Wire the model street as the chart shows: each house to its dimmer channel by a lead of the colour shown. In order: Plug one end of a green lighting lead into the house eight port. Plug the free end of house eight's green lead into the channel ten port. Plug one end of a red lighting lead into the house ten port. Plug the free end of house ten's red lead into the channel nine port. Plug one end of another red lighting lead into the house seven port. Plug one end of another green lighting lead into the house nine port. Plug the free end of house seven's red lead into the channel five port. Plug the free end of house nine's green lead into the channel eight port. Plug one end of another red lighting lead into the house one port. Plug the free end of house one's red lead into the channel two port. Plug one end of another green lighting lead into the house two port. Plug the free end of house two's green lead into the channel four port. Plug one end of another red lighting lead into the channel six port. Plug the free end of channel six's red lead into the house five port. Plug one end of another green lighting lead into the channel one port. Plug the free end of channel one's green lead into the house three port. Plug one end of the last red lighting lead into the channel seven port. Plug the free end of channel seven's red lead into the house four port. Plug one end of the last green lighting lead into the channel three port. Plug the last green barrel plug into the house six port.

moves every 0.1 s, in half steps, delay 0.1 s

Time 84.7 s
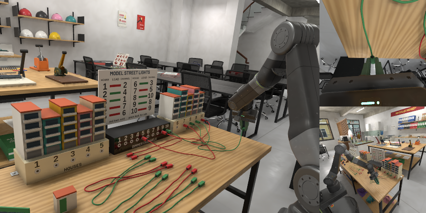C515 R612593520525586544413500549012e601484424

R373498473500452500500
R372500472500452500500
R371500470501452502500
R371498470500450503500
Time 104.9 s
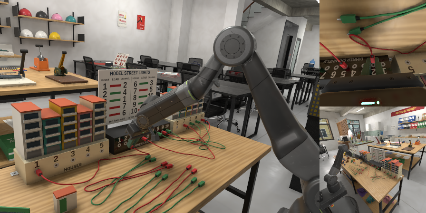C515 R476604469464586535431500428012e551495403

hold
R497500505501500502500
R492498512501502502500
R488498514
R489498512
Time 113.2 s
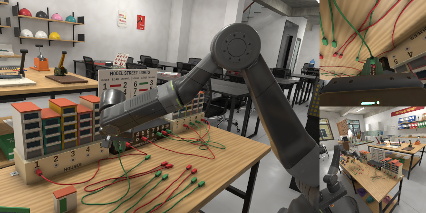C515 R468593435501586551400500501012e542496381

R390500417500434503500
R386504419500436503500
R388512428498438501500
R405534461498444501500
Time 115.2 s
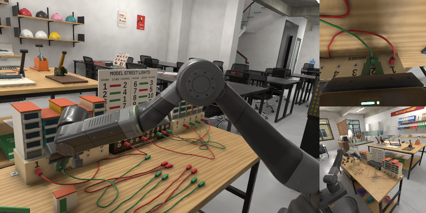C515 R421605418463586535430500428012e524516377

R487498516
R485498517501500502500
R488498514
R488498514
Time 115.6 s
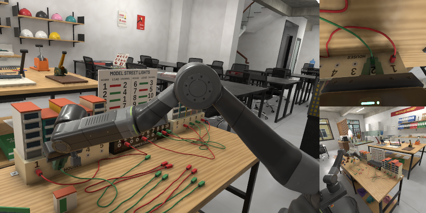C515 R420605419464587535430500428012e523518377

hold
R487498516
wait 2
R495500507
R503500500504500505510
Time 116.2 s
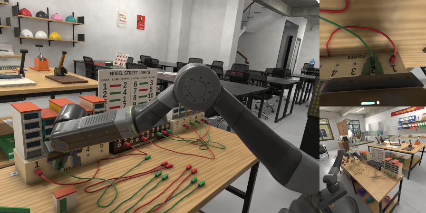C515 R420605419465587535430500428012e523518377

R504500499503500503508
hold
hold
R504492499
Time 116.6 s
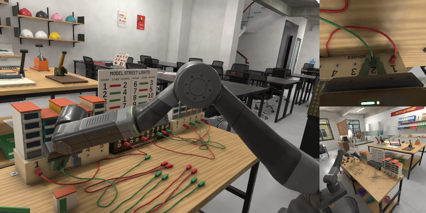C515 R420605419464586535430500428022e523518377

R512470493
R525446490501504502500
R555430502500524500500
R587432522500544500500
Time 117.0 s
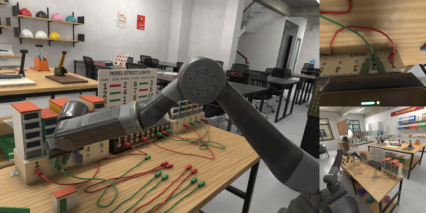C515 R424598418464586537428500430020e529510376

R607456550500554500500
R616486571499558498500
R618504580499560498500
R619504578500560500500
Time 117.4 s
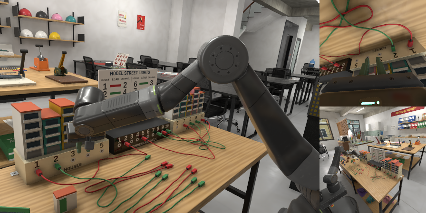C515 R443591427479586546409500459020e536502378

R621504577500560500500
R621506577499560498500
R618510577499560498500
R616512574500560500500
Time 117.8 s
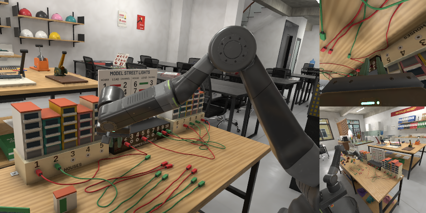C515 R471592445503586550400500507020e544496387

R607518566500554500500
R591522555500546500500
R564520538499534498500
R540514524500520500500
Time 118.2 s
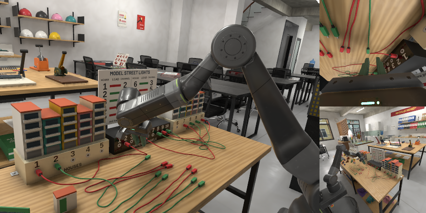C515 R490596457519587546408500540020e546495393

R522506511500508500500
R511500504500504500500
hold
hold
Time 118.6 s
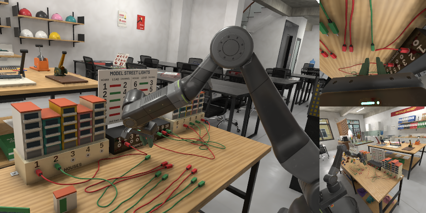C515 R496598461524587543413500549020e546496396

R505524506502502499500
R509548511502504499500
R510560512500506500500
R506554508500506500500
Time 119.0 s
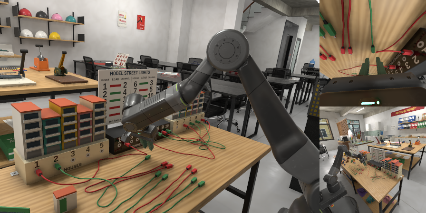C515 R496603462525586544413500550020e544498397

R504542505
R503528500
R504514499
hold
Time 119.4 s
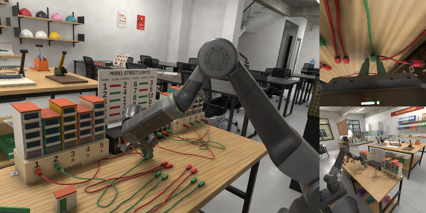C515 R497613463527586543415500552020e540503400

hold
R502502499500500500480
hold
hold
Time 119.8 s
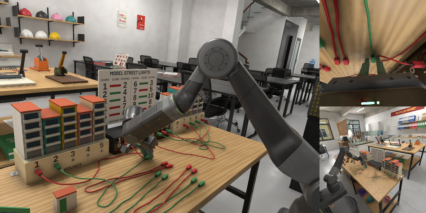C515 R497613463526586544415499552012e540503400

R504502499
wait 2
R504478499
R504454499499494498500
R500438503500466500500
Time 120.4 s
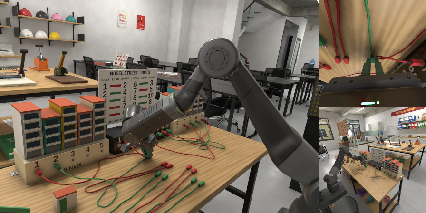C515 R497610463526586543415500552012e541503399

R496436508500440500500
R495436517500426500500
R496442527500422500500
R499462540500420500500
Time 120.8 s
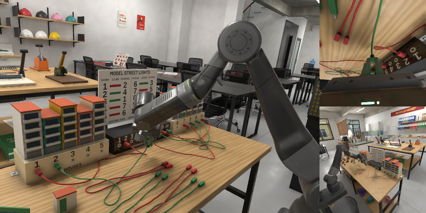C515 R496597466506586550401500511012e551492396

R500484548500420500500
R493508549500422500500
R485522543501426502500
R479534535503436500500
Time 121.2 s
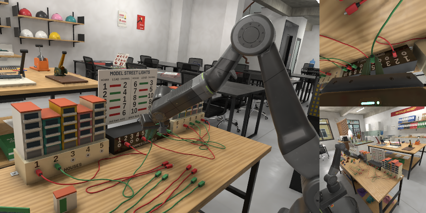C515 R495596475477586545411500455012e561487400

R474538526503446500500
R477536519500466500500
R481526515500486500500
R488516510
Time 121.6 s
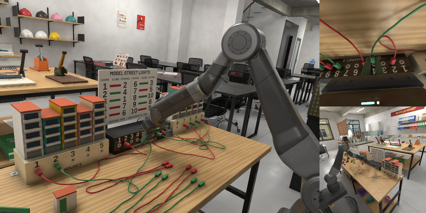C515 R489604481463586536430500428012e557493409

hold
R500500503
hold
hold
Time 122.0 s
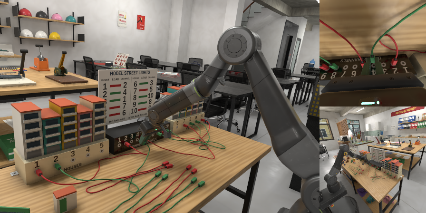C515 R488605482464586536430501428012e556494410

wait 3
R497496500
R493494503
R491494505
R494498505
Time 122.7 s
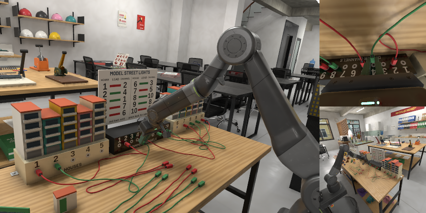C515 R487605483464586536430501428012e556495410

R493498508
R490498510
R489498512
R489498512
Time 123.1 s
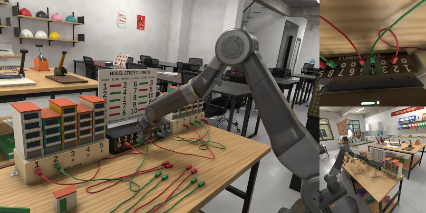C515 R485605485464586536430501428012e554496411

R486498514
R483498517
R484498515
R487498513
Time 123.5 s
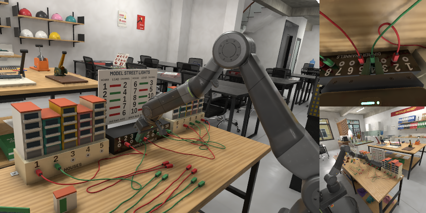C515 R483605486465587535430501428012e553498412

hold
hold
R495498504
R503498497503500503510
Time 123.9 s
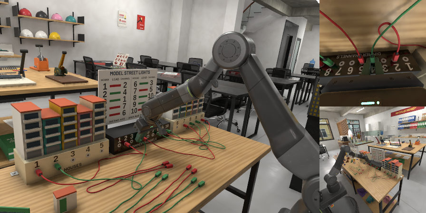C515 R483605486465587535430501428012e553497412

R505498496503500503508
R505498496
hold
R505494496
